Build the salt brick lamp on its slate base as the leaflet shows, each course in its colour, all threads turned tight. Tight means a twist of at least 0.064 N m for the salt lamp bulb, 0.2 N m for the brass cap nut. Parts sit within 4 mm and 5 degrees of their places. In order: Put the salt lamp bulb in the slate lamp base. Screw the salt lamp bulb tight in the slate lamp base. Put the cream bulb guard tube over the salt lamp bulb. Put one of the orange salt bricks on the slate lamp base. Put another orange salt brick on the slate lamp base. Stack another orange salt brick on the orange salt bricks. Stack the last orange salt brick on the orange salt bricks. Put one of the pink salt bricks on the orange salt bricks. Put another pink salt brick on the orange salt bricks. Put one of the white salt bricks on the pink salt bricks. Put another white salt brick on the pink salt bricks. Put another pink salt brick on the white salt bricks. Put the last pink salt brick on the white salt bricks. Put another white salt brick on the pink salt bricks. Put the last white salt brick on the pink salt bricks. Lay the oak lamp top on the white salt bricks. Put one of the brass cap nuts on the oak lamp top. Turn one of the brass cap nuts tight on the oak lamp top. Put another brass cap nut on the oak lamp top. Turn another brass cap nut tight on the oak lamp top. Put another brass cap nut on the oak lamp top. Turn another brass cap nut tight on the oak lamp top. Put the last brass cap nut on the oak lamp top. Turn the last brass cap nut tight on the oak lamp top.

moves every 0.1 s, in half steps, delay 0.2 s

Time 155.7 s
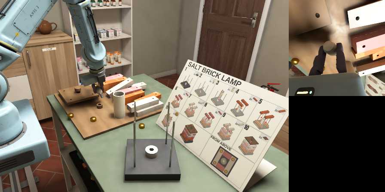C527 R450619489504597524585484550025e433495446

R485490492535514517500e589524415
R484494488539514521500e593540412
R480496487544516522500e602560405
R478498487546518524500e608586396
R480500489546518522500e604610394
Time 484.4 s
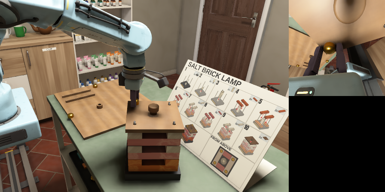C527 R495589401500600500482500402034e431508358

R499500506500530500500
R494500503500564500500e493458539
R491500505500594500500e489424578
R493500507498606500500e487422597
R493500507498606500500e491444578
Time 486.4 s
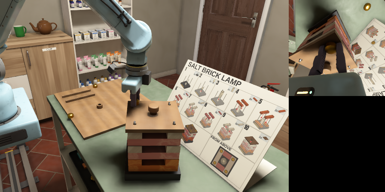C527 R497589408500600500537500593025e432487399

R506498487498612500500
R504498485498612500500
R502498486500612500500e503500524
R498498486500610500500e501500524
R496498486500612500500e500500530
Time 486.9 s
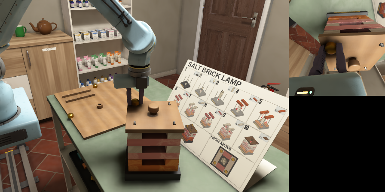C527 R499589406500600500600500510025e434487409

R494498489498612502500e501500532
R492498489500612502500
R493498491500594500500
R497498494500552500500
hold
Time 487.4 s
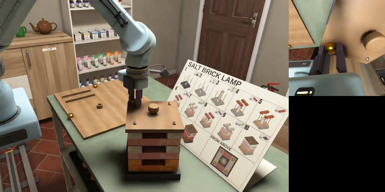C527 R497589403500600500557500418025e434487417

hold
R503498495500488500510
R507498495500470500508
R510500501500436500500
R511502508500404500500
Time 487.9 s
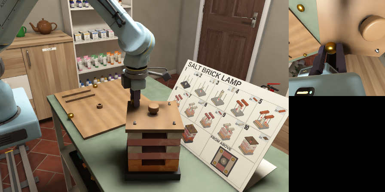C527 R497589402500600500539500408027e434487419

R510500511500388500500
R508500513500386500500e499500464
R504500516500388500500e499500464
R500500514500388500500e497500468
R496500515500388500500
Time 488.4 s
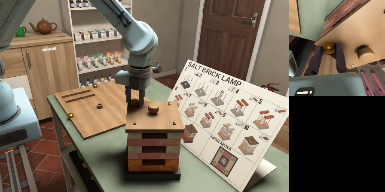C527 R499589404500600500596500470033e435487411

R494500515500388500500
R492500513500386500500
R490500512500388500500
R487500508500388500500e493500465
R484500504500388502500
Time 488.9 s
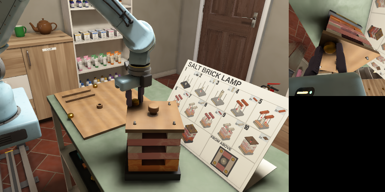C527 R498589408500600500571500570033e434487403

R484500500500388502500
R484500500500388500500
R485502496502388500500
R487502492502388500500e492508457
R488500490500388500500e492510455
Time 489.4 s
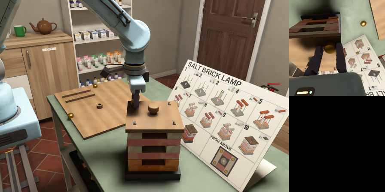C527 R494589409500600500471500596033e431487394

R490500487500392500500
R494500487500394500500
R498500486500396502500
R500500486500396502500
R504500485502398500500
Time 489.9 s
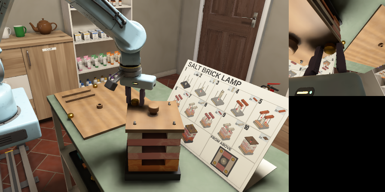C527 R492589406500600500403500523033e429489383

R506500487502398500500e501524453
R507502489500400500500e505532451
R509502491500402502500e507546438
R511502494500400502500e513568419
R513500494502404500500e515580419
